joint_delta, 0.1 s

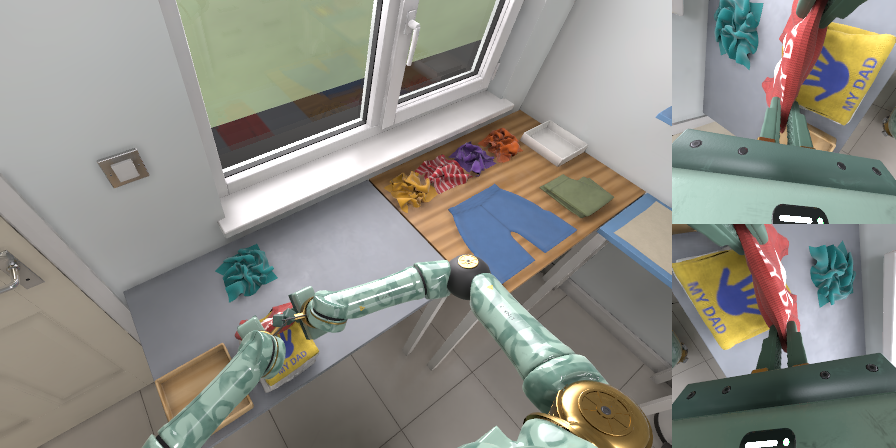R joints 76 24 -92 95 -159 79 151, 546 -48 183, 50 14 -85, 87 -9 49, 9. L joints 72 24 -88 96 -163 83 147, 544 53 182, 50 -12 -86, -86 -8 -50, 10. Torso joints 387. Base. Camera 198 114 1049, 48 -38 -79, -56 -82 5

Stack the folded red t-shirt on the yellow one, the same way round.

R489503488520467510526496 L498505474518486488537496
